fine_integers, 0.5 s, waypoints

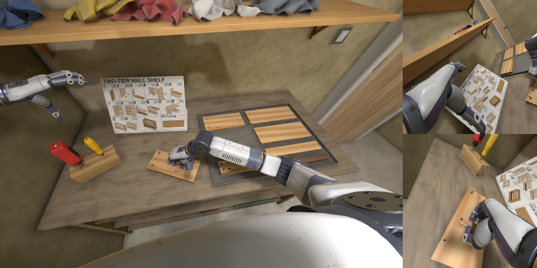R 438 15 27, -13 9 -99, 52 85 1, 9, tips 17 30 106, 18 64 108, 6 44 74, -10 40 66, -22 39 59. L 601 304 347, 25 -47 -84, -40 74 -54, 96, tips 15 31 112, 21 -124 112, 4 -124 113, -13 -125 109, -29 -121 88. Base. Head -14 52. Camera 123 -18 664, 60 -15 -79, -24 -97 0
43811,1482,2713,-8069,-28826,-734,897,1743,3009,10620,1775,6417,10751,644,4395,7434,-992,3980,6568,-2160,3902,5935,60088,30399,34718,-7043,28078,-8178,9600,1543,3062,11167,2092,-12350,11247,425,-12446,11348,-1274,-12471,10937,-2925,-12082,8850,0,0,0,-2429,9085

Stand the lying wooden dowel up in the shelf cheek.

43920,1377,827,-7755,-28845,-625,931,1744,2989,10621,1732,6352,10735,639,4412,7384,-998,3985,6567,-2137,3899,5946,60080,30390,34720,-7043,28079,-8178,9600,1538,3053,11170,2095,-12348,11251,450,-12522,11279,-1271,-12473,10932,-2893,-12100,8830,1,13,1,-2412,9079
